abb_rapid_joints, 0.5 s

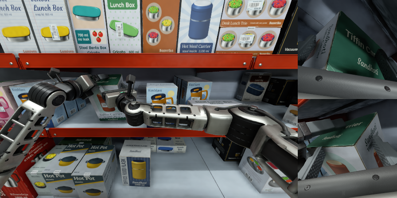R joints 93 7 -91 89 -15 -46 -77, 575 162 1261, 79 58 21, 59 -80 -1, 88. L joints 50 37 -17 110 30 -56 -125, 613 244 1270, 98 -20 -2, -15 -83 54, 110. Torso joints 451. Camera 134 0 1365, 94 0 -34, 0 -100 0
T_ROB_R: MoveAbsJ [92.6,7.3,-90.8,88.7,-14.9,-46.3,-77.0], vmax, fine, tool0;
T_ROB_R: g_MoveTo 88.2;
T_ROB_L: MoveAbsJ [49.9,37.2,-17.1,109.5,29.8,-55.8,-124.8], vmax, fine, tool0;
T_ROB_L: g_MoveTo 110.0;
Set_torso [451.5];

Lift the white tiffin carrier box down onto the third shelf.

T_ROB_R: MoveAbsJ [93.7,6.7,-89.9,87.4,-15.1,-42.1,-76.4], vmax, fine, tool0;
T_ROB_R: g_MoveTo 85.0;
T_ROB_L: MoveAbsJ [51.4,37.2,-17.7,110.1,32.6,-56.0,-125.3], vmax, fine, tool0;
